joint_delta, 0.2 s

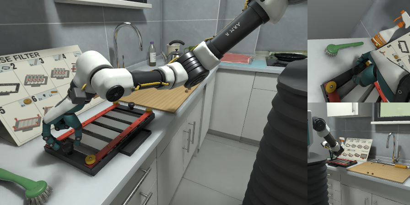R joints 14 42 86 17 -69 40, 485 -553 63, 0 0 -100, 76 -65 1, 36, tips 15 21 124, 24 72 125, 6 72 125, -10 41 65, -22 40 58. Torso joints 356. Base. Camera 605 -114 359, -67 -61 -43, -67 74 -2

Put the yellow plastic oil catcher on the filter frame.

R505521527519469506501t500500500i500500500m500500500r500500501l501500501 B500500500
